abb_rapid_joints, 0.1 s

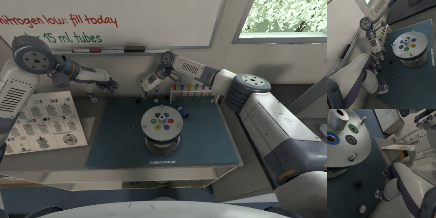R joints 81 7 -87 53 117 -66 -89, 619 74 956, 22 13 -97, -51 86 0, 25, tips 15 19 124, 15 75 125, 6 43 74, -10 41 66, -21 39 59. L joints 48 54 -25 121 82 -89 1, 472 216 1095, 0 0 -100, -65 76 0, 17, tips 17 -24 106, 17 -69 107, 6 -44 74, -10 -40 66, -21 -39 60. Torso joints 728. Base. Head 0 50. Camera 126 0 1435, 64 0 -77, 0 -100 0
T_ROB_R: MoveAbsJ [80.6,7.2,-86.8,52.7,116.9,-66.0,-89.0], vmax, fine, tool0;
T_ROB_R: g_MoveTo 25.4;
T_ROB_R: Set_thumb [14.9,18.8,124.2];
T_ROB_R: Set_index [15.3,74.9,125.2];
T_ROB_R: Set_middle [6.0,43.3,74.1];
T_ROB_R: Set_ring [-10.0,40.7,65.8];
T_ROB_R: Set_little [-21.5,39.4,59.5];
T_ROB_L: MoveAbsJ [48.2,54.1,-24.9,120.9,81.9,-88.7,1.0], vmax, fine, tool0;
T_ROB_L: g_MoveTo 17.4;
T_ROB_L: Set_thumb [16.8,-24.1,106.4];
T_ROB_L: Set_index [17.1,-69.2,107.5];
T_ROB_L: Set_middle [6.3,-43.8,74.0];
T_ROB_L: Set_ring [-9.9,-40.0,66.2];
T_ROB_L: Set_little [-21.4,-38.8,59.5];
Set_torso [727.7];
Set_base [0.0,0.0,0.0];
Set_head [0.0,50.1];

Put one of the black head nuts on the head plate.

T_ROB_R: MoveAbsJ [77.0,6.3,-86.7,50.4,115.3,-64.3,-91.8], vmax, fine, tool0;
T_ROB_R: g_MoveTo 25.5;
T_ROB_R: Set_thumb [15.0,18.1,124.2];
T_ROB_R: Set_index [14.8,75.2,125.2];
T_ROB_R: Set_middle [6.3,43.4,74.4];
T_ROB_R: Set_ring [-10.0,40.7,66.6];
T_ROB_R: Set_little [-21.1,39.4,59.8];
T_ROB_L: MoveAbsJ [48.3,54.1,-24.8,120.9,81.9,-88.8,1.1], vmax, fine, tool0;
T_ROB_L: Set_thumb [16.9,-24.3,106.8];
T_ROB_L: Set_index [16.5,-69.6,107.8];
T_ROB_L: Set_middle [6.3,-43.8,74.1];
T_ROB_L: Set_ring [-9.9,-40.0,66.3];
T_ROB_L: Set_little [-21.2,-38.8,59.6];
Set_base [0.0,0.1,0.0];
